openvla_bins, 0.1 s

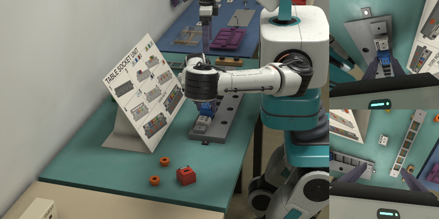R 176 -272 2049, 6 87 49, 16 -50 85, 128. L 152 -7 1811, 20 55 81, -95 -10 30, 44. Base. Camera 965, -7 -87 -49

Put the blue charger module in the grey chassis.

128 128 128 128 128 128 255 128 129 129 128 128 128 68 128 128 128
